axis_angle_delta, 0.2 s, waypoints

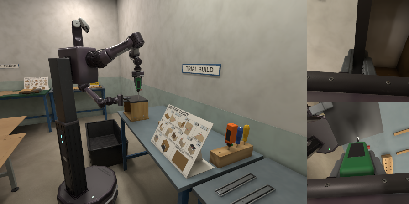R 457 -254 359, 1 1 -100, 73 -68 0, 42. L 478 -114 192, 87 -50 0, 0 0 -100, 16. Base. Camera -659 -1227 556, 79 56 -24, 58 -81 0

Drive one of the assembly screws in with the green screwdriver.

right position: 0.0 0.0 -0.4; rotation: 0.15 0.07 -0.99 2.0; gripper: 3.2
left position: 0.0 0.0 0.0; rotation: -0.17 0.45 -0.88 0.2; gripper: 0.0
base: 0.0 0.0 0.0
